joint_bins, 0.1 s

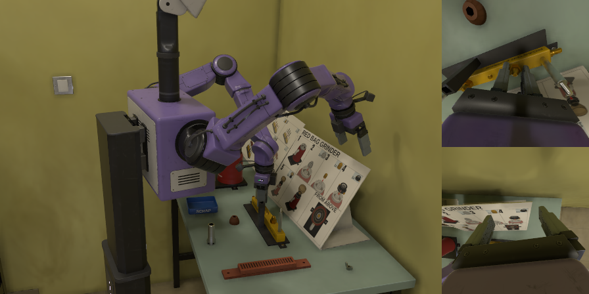R joints 152 39 34 106 96 63 27, 567 -230 334, 44 1 -90, 3 -100 0, 94. L joints 114 5 45 107 94 52 -151, 395 12 53, 0 0 -100, 66 75 0, 27. Torso joints 840. Base. Camera -346 -1210 814, 40 84 -36, 91 -42 1

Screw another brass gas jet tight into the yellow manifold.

128 128 128 128 128 128 128 255 128 128 128 128 128 128 168 74 128 128 128 128
